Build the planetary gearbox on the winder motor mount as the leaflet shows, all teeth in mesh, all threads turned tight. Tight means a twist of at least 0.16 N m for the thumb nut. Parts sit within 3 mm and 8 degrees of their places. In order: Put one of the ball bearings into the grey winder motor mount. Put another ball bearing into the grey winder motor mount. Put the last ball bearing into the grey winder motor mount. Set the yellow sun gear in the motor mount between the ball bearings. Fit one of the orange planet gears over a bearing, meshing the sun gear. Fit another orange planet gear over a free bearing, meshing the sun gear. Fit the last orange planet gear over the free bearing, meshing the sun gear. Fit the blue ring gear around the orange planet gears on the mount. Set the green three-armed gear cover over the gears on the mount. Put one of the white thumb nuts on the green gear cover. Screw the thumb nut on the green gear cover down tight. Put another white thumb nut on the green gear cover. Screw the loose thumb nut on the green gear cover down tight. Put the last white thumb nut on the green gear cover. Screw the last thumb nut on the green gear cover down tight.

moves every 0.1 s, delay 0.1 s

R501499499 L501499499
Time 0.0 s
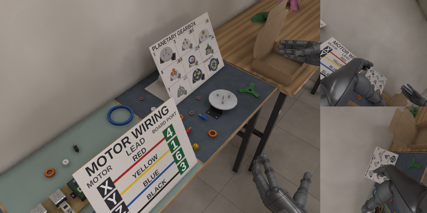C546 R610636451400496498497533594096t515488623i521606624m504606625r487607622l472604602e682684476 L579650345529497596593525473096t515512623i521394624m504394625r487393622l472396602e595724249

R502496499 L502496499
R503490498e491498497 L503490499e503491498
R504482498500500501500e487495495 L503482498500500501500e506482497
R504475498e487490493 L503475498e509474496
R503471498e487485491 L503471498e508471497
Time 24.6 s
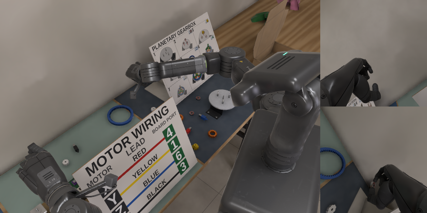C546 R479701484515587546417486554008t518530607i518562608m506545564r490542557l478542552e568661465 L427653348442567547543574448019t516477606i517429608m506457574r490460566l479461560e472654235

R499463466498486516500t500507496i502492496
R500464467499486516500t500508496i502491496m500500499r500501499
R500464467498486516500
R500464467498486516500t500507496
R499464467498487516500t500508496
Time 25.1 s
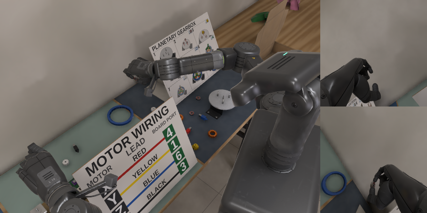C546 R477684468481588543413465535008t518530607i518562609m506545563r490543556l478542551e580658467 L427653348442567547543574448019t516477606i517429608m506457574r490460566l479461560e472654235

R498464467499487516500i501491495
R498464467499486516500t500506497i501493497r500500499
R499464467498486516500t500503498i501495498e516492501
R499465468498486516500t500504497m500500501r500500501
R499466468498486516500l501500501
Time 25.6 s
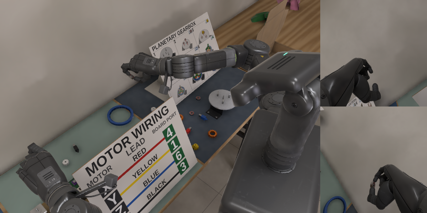C546 R475667452450580533420443517008t518530607i518562609m506545563r490543556l478542551e588655467 L427653348442567547543574448019t516477606i517429608m506457574r490460566l479461560e472654235

R498468471499487514500t500503498i500495497m500500502r500499501
R498472475499489512500r500499501
R499479481499492509500
R500487488499495507500
R500494494
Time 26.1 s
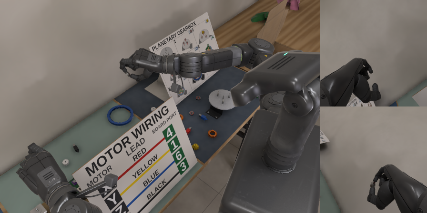C546 R474654439430568521431428505008t518530607i518562609m506545565r490542558l478542552e591654467 L427653348442567547543574448019t516477606i517429608m506457574r490460566l479461560e472654235

R500498498500499501500
hold
R500499500
hold
B499501496
B498503485
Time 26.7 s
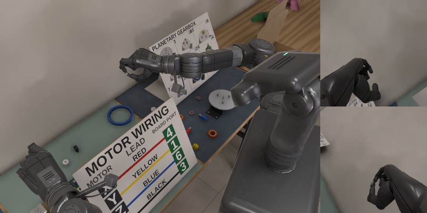C546 R474653438429567520432427504008t518530607i518562609m506545565r490542558l478542552e592654467 L427653348442567547543574448019t516477606i517429608m506457574r490460566l479461560e472654235

B495506470
B493510455
B491512443
B490514433
B490516428
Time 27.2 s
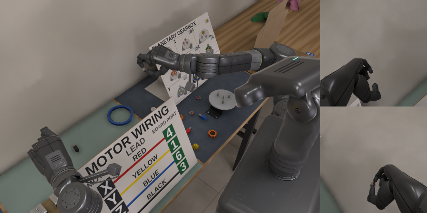C546 R491653445432567530433427514008t518530607i518562609m506545565r490542558l478542552e608654459 L431653363450567555534574442019t516477606i517429608m506457574r490460566l479461560e462654242

B489517425
B489516426
B490515429
B491513438
B492511448
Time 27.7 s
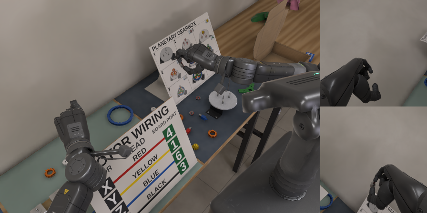C546 R523653451443567547439427531008t518530607i518562609m506545565r490542558l478542552e640654433 L444652387466567566518574435019t516477606i517429608m506457574r490460566l479461560e441654263

B494508460
B497505475
hold
hold
hold
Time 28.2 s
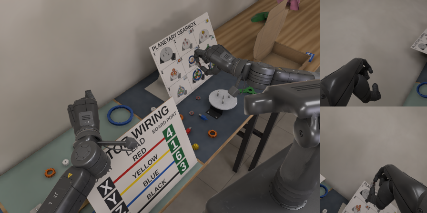C546 R536653451448567552443427537008t518530607i518562609m506545565r490542558l478542552e653654418 L450652395473567569511574433019t516477606i517429608m506457574r490460566l479461560e434654275

hold
hold
R500499499
R502501501499501499500
R504504504498503497500
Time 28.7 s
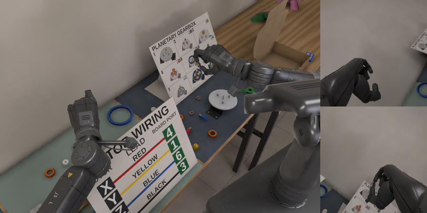C546 R535653451448567552443427537008t518530607i518562609m506545565r490542558l478542552e652654418 L450652395473567569511574433019t516477606i517429608m506457574r490460566l479461560e434654274

R507509507497507495500
R509514510496510493500
R511518514494512491500
R513520516493514489500
R514521517493515488500
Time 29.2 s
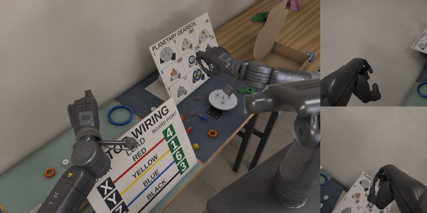C546 R540659456463576554442436550008t518530607i518562609m506545565r490542558l478542552e651654420 L450653395473567569511574433019t516477606i517429608m506457574r490460566l479461560e434654274

R515522517493515488500t499503498i501494497
R515522518493515488500
R515522518493515488500
R514521518493515488500
R514522518493515488500
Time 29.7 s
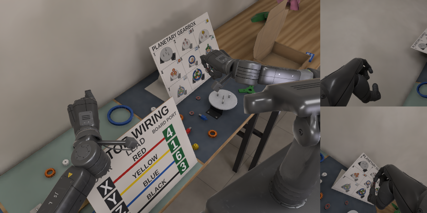C546 R548671465492586550446454571008t518530607i518562609m506545565r490542558l478542552e644655423 L450653395473567569511574433019t516477606i517429608m506457574r490460566l479461560e434654274

R514522518493515488500t499504498
R514522518493515488500t499503498e482500508
R514522518493515488500
R515522519493515489500t500503498
R515523519493515489500
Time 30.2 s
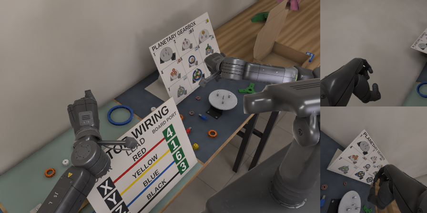C546 R556682473520591537458474587008t517530607i518562609m506545565r490542558l478542552e635656427 L450653395473567569511574433019t516477606i517429608m506457574r490460566l479461560e434654274

R515524519493515488500
R515523518493515488500
R515523519493515488500
R515524519493515489500
R514525518494514489500
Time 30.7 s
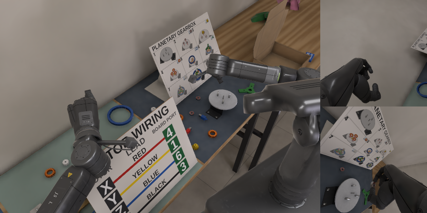C546 R564694482545588518478491597008t518530607i518562608m506545565r490542558l478542552e625658429 L450653395473567569511574433019t516477606i517429608m506457574r490460566l479461560e434654274

R513529514495512491500t499504498
R510532511497509493500i502493497m500500499r500501499
R507533506498505496500t500503498i501494498e490510499
R503530503499502498500e493509499
R502523501m500500501r500499500e496507499
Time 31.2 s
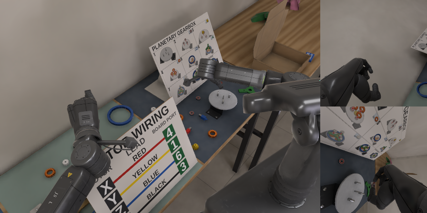C546 R569709487557582504493500600008t517530607i518562609m506545564r490543557l478542552e616663430 L450653395473567569511574433019t516477606i517429608m506457574r490460566l479461560e434654274

R501516500r500499501
R501510499
R500507499
R500504499
hold
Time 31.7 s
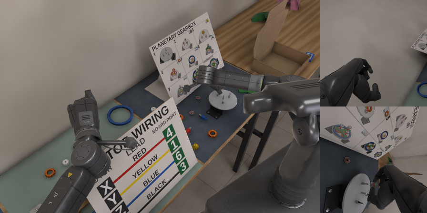C546 R569716488557582503494500600008t518530607i518562609m506545565r490542558l478542552e615666429 L450653395473567569511574433019t516477606i517429608m506457574r490460566l479461560e434654274

R501500499
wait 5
R501500500
R501502501500501500500
R500504501
R500505500
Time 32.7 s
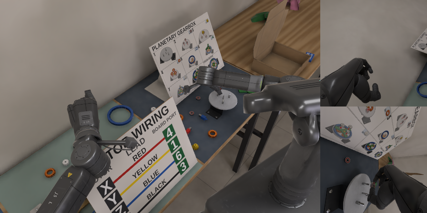C546 R569717488557582503494500600008t518530607i518562609m506545565r490542558l478542552e615666429 L450653395473567569511574433019t516477606i517429608m506457574r490460566l479461560e434654274

R501506500
R501506500
R500505499
R500505499
R501506500i501494497
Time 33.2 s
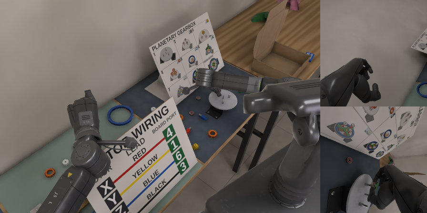C546 R569719488557582503495500600008t517530607i518562609m506545565r490542558l478542552e614668429 L450653395473567569511574433019t516477606i517429608m506457574r490460566l479461560e434654274

R501506500
R501506499
R501506499
R501505499
R501506499
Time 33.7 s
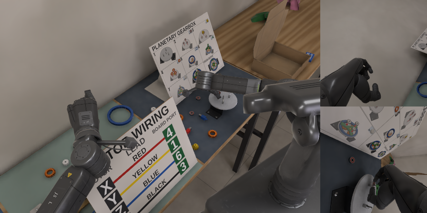C546 R569723488557582503494500600008t517530607i518562609m506545565r490542558l478542552e613669429 L450653395473567569511574433019t516477606i517429608m506457574r490460566l479461560e434654274

R501499500t500504498i501493497m500500499r500500499
Rt500505498m500500498r500501499
Ri501493496r500501498l500500499
hold
Rt500505497
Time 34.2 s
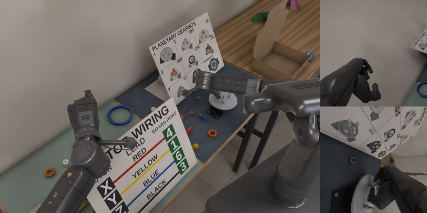C546 R569723488557582503494500600008t517530607i518562609m506545564r490543557l478542552e613669429 L450653395473567569511574433019t516477606i517429608m506457574r490460566l479461560e434654274

hold
R501498499t500504498i501495498
R501497499m500500501r500500501l500500501
R501496499
R501496500
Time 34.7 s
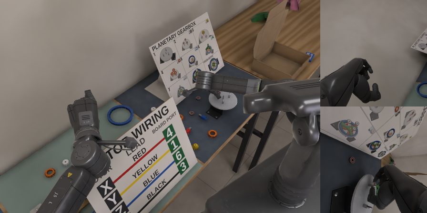C546 R569723488557582503494500600008t518530607i518562608m506545563r490543556l478542551e614669429 L450653395473567569511574433019t516477606i517429608m506457574r490460566l479461560e434654274

R501496500
hold
hold
hold
hold
hold
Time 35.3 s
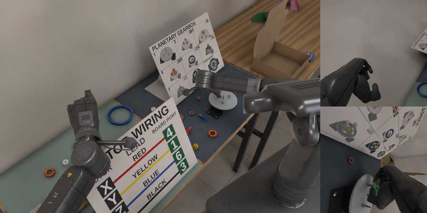C546 R569722488557582503494500600008t518530607i518562608m506545564r490543557l478542552e614669429 L450653395473567569511574433019t516477606i517429608m506457574r490460566l479461560e434654274

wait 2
R500499499500500498500
R498499498500500494500
R497500497500500490500
R496500497500500489500
R497501497500499491500
R498502498
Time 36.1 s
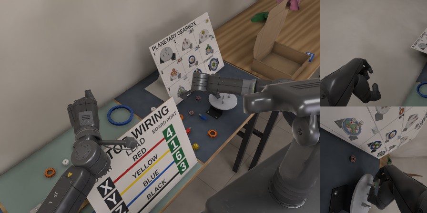C546 R568722488566575503495501600008t518530607i518562609m506545564r490543557l478542552e609669429 L450653395473567569511574433019t516477606i517429608m506457574r490460566l479461560e434654274

R500504498t500504497m500500501r500499501
R500504499t500505497i501494497r499500500l501500500
R500505499i501493496m500500499
R500505499t500503498i501494497
R500505499t501504498m500500499
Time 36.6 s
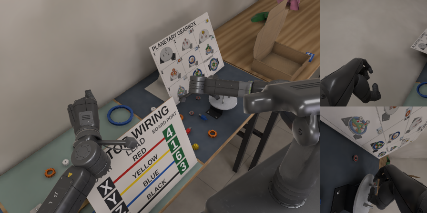C546 R568723487569573503494501600008t517530607i518563609m506545565r490543557l478542552e607670429 L450653395473567569511574433019t516477606i517429608m506457574r490460566l479461560e434654274

R500504499t501505498i501493497r500500499
R501502500t501501499i500499499
Rt500501500i500499500m500500501
R502501499i500499500r500500501
R501500499t500502500i500498500
